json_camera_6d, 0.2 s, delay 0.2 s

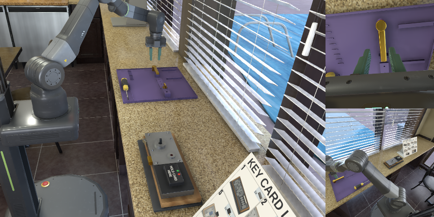R -45 -291 1607, -5 86 50, 97 -7 22, 36. Base. Camera 1544, 5 -86 -51
{"arm": {"position": [-0.045, -0.291, 1.607], "rotation": [-0.219, -0.501, 0.837, 0.974, -0.066, 0.215], "gripper": 0.036}, "base": [0.000, 0.000, 0.000]}

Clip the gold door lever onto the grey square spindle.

{"arm": {"position": [-0.050, -0.284, 1.658], "rotation": [-0.218, -0.506, 0.834, 0.974, -0.068, 0.214], "gripper": 0.036}, "base": [0.000, 0.000, 0.000]}
